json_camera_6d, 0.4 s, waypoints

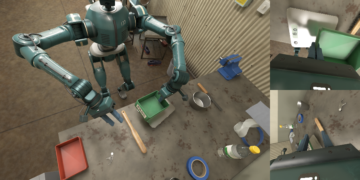R -86 143 563, 57 71 42, -81 39 43, 43. L 155 59 741, -28 56 78, -78 33 -53, 2. Camera 765, 11 -50 -86
{"right": {"position": [-0.086, 0.143, 0.563], "rotation": [-0.137, 0.585, -0.799, -0.813, 0.395, 0.428], "gripper": 0.043}, "left": {"position": [0.155, 0.059, 0.741], "rotation": [0.555, 0.756, -0.346, -0.782, 0.333, -0.526], "gripper": 0.002}}

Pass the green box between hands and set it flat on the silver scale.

{"right": {"position": [-0.102, 0.215, 0.575], "rotation": [-0.148, 0.496, -0.855, -0.943, 0.189, 0.273], "gripper": 0.043}, "left": {"position": [0.187, 0.064, 0.792], "rotation": [0.623, 0.710, -0.327, -0.771, 0.489, -0.408], "gripper": 0.001}}
